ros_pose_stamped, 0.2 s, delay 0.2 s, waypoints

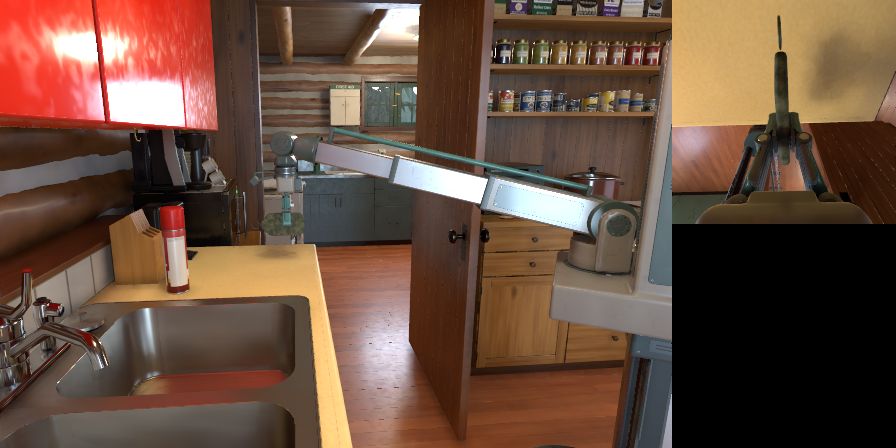R 873 279 1051, 0 0 -100, 57 -82 0, 11. Base. Camera 133 1309 1300, 47 -86 -20, -88 -48 0
pose: {position: {x: 0.8731, y: 0.2789, z: 1.0505}, orientation: {x: 0.954, y: 0.298, z: 0.001, w: 0.002}}
gripper: {position: 0.0106}
base: {forward: 0.0000, left: 0.0000, turn_left: 0.000}

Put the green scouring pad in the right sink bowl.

pose: {position: {x: 0.8400, y: 0.3755, z: 1.0457}, orientation: {x: 0.925, y: 0.378, z: 0.033, w: 0.033}}
gripper: {position: 0.0000}
base: {forward: 0.0001, left: 0.0000, turn_left: 0.000}
